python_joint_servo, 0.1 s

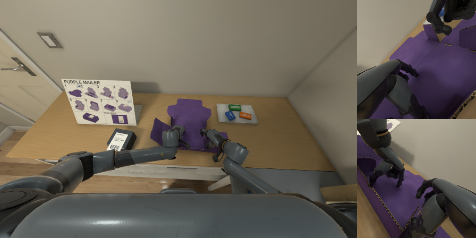R joints -16 49 -39 118 -7 -24 50, 422 -156 64, 21 23 -95, 91 32 27, 28, tips 16 16 107, 27 77 109, 6 44 75, -13 40 67. L joints 28 32 -77 99 -2 -58 73, 465 -10 17, 2 0 -100, -95 31 -2, 57, tips 14 4 124, 28 -95 126, 6 -44 72, -13 -41 64. Torso joints 766. Base. Head 0 55. Camera 118 0 711, 58 0 -82, 0 -100 0
right.servo_j([-0.287, 0.861, -0.673, 2.067, -0.125, -0.415, 0.877])
right.gripper.move(0.028)
right.move_thumb(0.016, 0.016, 0.107)
right.move_index(0.027, 0.077, 0.109)
right.move_middle(0.006, 0.044, 0.075)
right.move_ring(-0.013, 0.040, 0.067)
left.servo_j([0.491, 0.566, -1.338, 1.731, -0.041, -1.014, 1.266])
left.gripper.move(0.057)
left.move_thumb(0.014, 0.004, 0.124)
left.move_index(0.028, -0.095, 0.126)
left.move_middle(0.006, -0.044, 0.072)
left.move_ring(-0.013, -0.041, 0.064)
torso.move(0.766)
base.move(0.000, 0.000, 0.000)
head.move(0.002, 0.959)

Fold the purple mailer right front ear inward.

right.servo_j([-0.116, 0.995, -0.817, 2.012, 0.047, -0.268, 0.828])
right.move_thumb(0.018, 0.016, 0.108)
right.move_middle(0.006, 0.045, 0.075)
right.move_ring(-0.013, 0.041, 0.066)
left.servo_j([0.462, 0.557, -1.353, 1.679, -0.110, -0.972, 1.305])
left.gripper.move(0.042)
left.move_thumb(0.017, 0.001, 0.125)
left.move_index(0.028, -0.092, 0.126)
left.move_middle(0.006, -0.044, 0.068)
left.move_ring(-0.013, -0.041, 0.062)
torso.move(0.765)
